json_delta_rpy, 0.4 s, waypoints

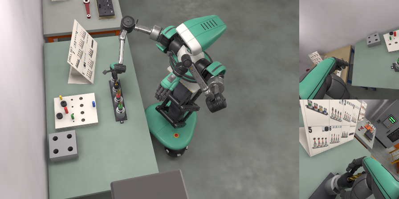R 411 -343 145, -1 0 -100, -36 -93 0, 51, tips 15 14 124, 24 79 125, 6 80 126, -10 40 66, -22 39 60. L 438 154 539, 0 0 -100, -100 0 0, 96, tips 15 12 123, 21 -106 124, 4 -106 125, -13 -107 122, -28 -104 102. Base. Camera 1145 668 1834, -40 -34 -85, -74 67 8

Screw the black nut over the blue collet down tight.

{"right": {"position": {"x": -0.1, "y": -1.2, "z": 0.0}, "rotation": {"roll": 0.1, "pitch": -0.4, "yaw": 51.0}, "grip": 0.54, "thumb": {"thumb_x": 0.1, "thumb_y": -0.8, "thumb_z": 0.0}, "index": {"index_x": 0.0, "index_y": 0.2, "index_z": 0.0}, "middle": {"middle_x": 0.0, "middle_y": -0.3, "middle_z": 0.0}, "ring": {"ring_x": 0.0, "ring_y": 0.2, "ring_z": -0.2}, "little": {"little_x": 0.7, "little_y": 0.0, "little_z": -0.5}}, "left": {"position": {"x": 0.0, "y": -0.4, "z": -0.2}}, "base": {"forward": 0.1, "left": 0.0, "turn_left": 0.0}}
